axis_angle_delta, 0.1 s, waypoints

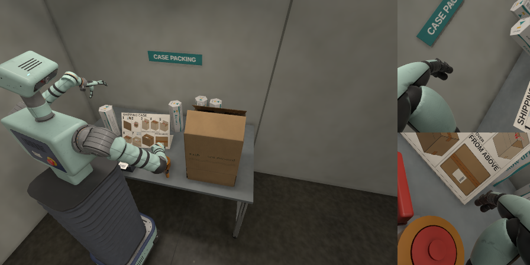R 453 -169 110, 0 0 -100, 93 38 0, 81, tips 13 -31 89, 17 110 90, 4 111 90. L 482 302 535, 26 0 -97, -95 18 -25, 81, tips 13 31 89, 18 -110 90, 3 -110 91. Base. Camera -322 -816 1157, 70 31 -64, 40 -91 0

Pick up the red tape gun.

right position: -0.1 0.1 -5.0; thumb: 0.1 0.0 -0.1
left position: 0.0 -0.1 0.0; rotation: 0.70 0.20 0.69 0.6; thumb: -0.1 0.0 0.0; middle: 0.0 0.0 -0.1
base: 0.0 0.0 0.0
